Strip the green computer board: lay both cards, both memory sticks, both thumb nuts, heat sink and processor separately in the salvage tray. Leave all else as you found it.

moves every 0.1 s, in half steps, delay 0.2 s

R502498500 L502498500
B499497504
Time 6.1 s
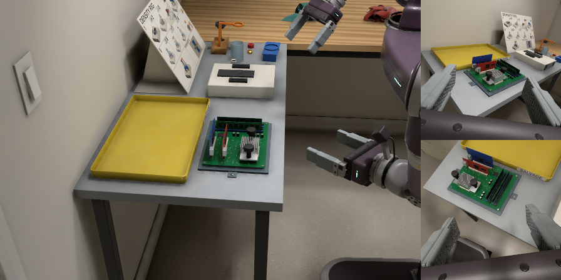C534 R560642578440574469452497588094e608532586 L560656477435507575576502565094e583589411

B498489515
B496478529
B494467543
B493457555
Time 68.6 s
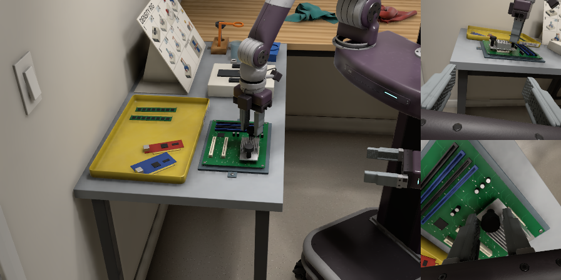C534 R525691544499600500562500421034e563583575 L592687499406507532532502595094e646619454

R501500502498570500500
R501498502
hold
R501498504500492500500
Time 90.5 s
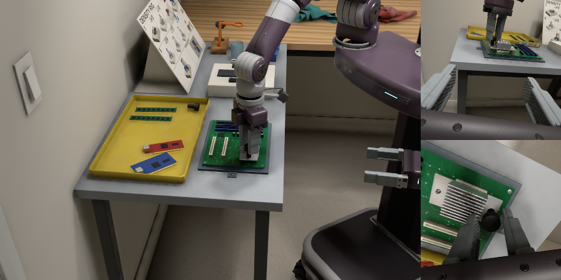C534 R522691523500600500513500401034e561592564 L592687499406507532532502595094e646619454

R501498502500622500500
R500498502498624500500
R500498502498622500500
R501498502498622500500
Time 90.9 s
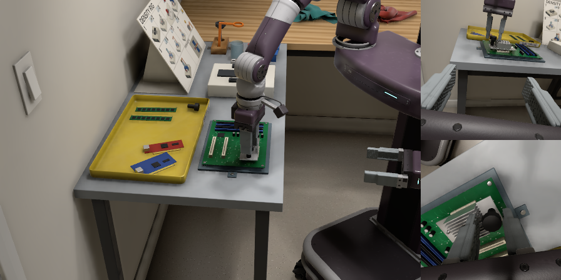C534 R522691523500600500440500420034e561592564 L592687499406507532532502595094e646619454

R501498502498622500500
R501498502500622500500
R501498502500622500500
R500500502500612500466
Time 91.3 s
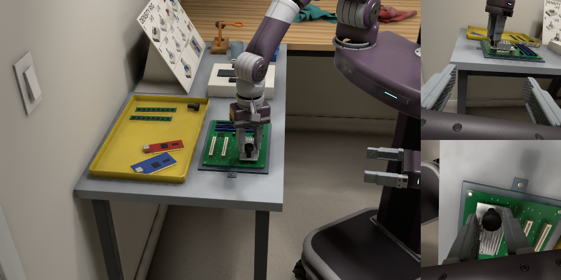C534 R522691523500600500400500509034e561592564 L592687499406507532532502595094e646619454

R500498502498570500500
R501498502498528500500
R501498502
R501498502500492500500
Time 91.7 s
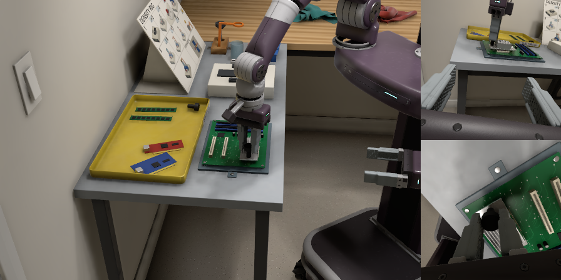C534 R522691523500600500413500549024e561592564 L592687499406507532532502595094e646619454

R501498502500450500500
R501498502500406500500
R501498502500382500500
R501496502500380500500
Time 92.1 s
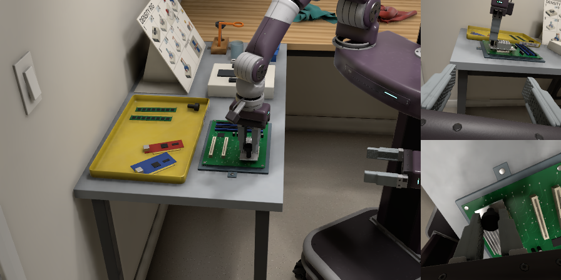C534 R522691523500600499401500516024e561592564 L592687499406507532532502595094e646619454

R501496502500380500500
R503496503500378502500
R503496503500378502500
R503496503500376502500
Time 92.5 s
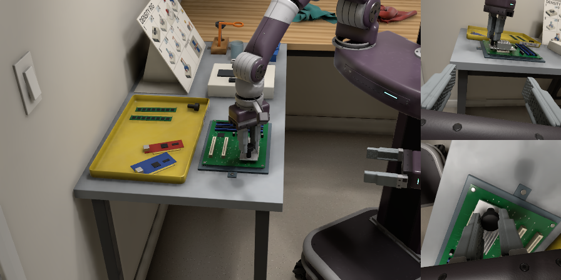C534 R522691523500600499424500435024e561592564 L592687499406507532532501595094e646619454

R503496503500378502500
R503496503500378500500
R503496503500380500500
R503496503500380500500
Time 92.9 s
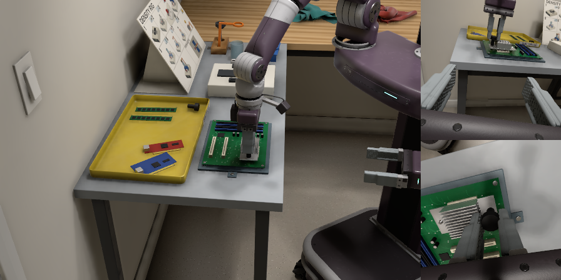C534 R522691523500600499504499400024e561592564 L592687499406507532532502595094e646619454

R503494505502378500500
R503494505501378502500
R503494505501380502500
R503494505501378502500
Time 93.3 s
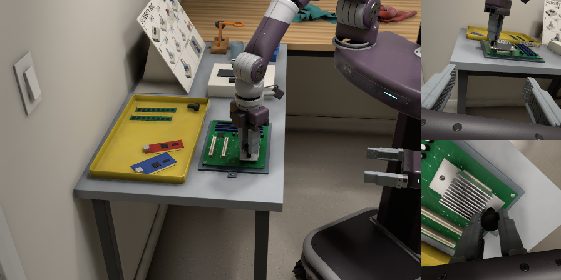C534 R522691523500600499586500449024e561592564 L592687499406507532532501595094e646619454

R503494505502376500500
R503494505501378502500
R503494505501378502500
R503494505501378502500
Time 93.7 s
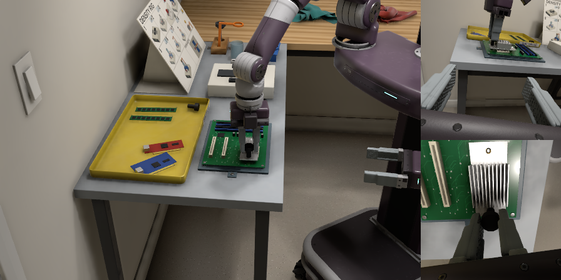C534 R522691523500600499594500535024e561592564 L592687499406507532532501595094e646619454

R501492504501378502500
R501492504500378502500
R501492504500378502500
R501492504500378502500
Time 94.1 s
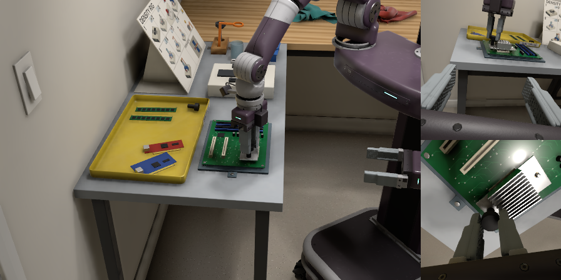C534 R522691523501600500543500591024e561592564 L592687499406507532532501595094e646619454

R501492504500380502500
R501492504500386502500
R501492504500428502500
R501492502500472500500
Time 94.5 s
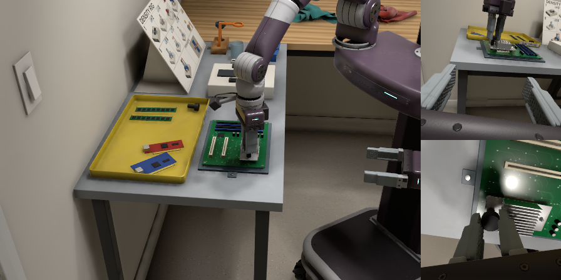C534 R522691523500600500452500588024e561591564 L592687499406507532532501595094e646619454

Re508514510
Re508514510
hold
hold
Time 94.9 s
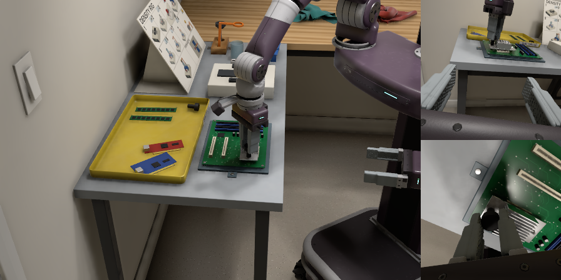C534 R522691523500600500447500585024e562593564 L592687499406507532532502595094e646619454

R501494502500550500510
R501494502498600500500
R501496504498620500500
R501500504500620498500
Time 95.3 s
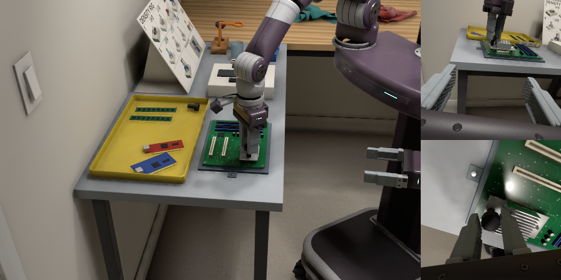C534 R522690523500600499491501600034e562592565 L592687499406507532532502595094e646619454

R500502502500620498500
R501500502500622500500
R501498502500622500500
R501498502500622500500
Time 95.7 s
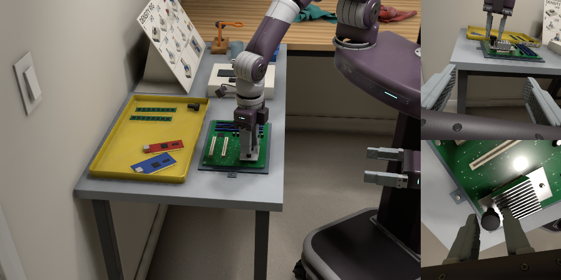C534 R522691523500600499562501578034e562593565 L592687499406507532532501595094e646619454

R501500502500624498500
R501500502499622498500
R499498504498622500500
R501498504500620500500
